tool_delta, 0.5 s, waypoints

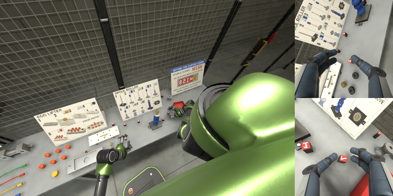R 207 922 555, -57 67 48, 32 -36 88, 31, tips 0 -24 145, 12 24 146, -12 24 146. L -149 815 256, 12 58 81, 48 68 -56, 34, tips 0 26 145, 12 -25 146, -12 -25 146. Base. Head -34 52. Camera 965, 0 79 62, 100 0 0

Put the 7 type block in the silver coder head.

R492496508500500500493t500505498i500495499m500495499 L500500500500500500501t500500500i500500500m500500500 B500500500
